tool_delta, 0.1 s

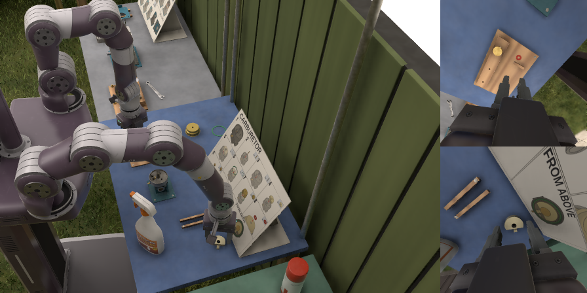R 35 1256 738, 0 100 0, 100 0 -9, 55. L -268 1212 1119, 1 100 -1, -77 0 -63, 21. Base. Camera 1292, 2 75 67, 100 -3 0

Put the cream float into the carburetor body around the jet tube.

R500500500 L467490516501498527500
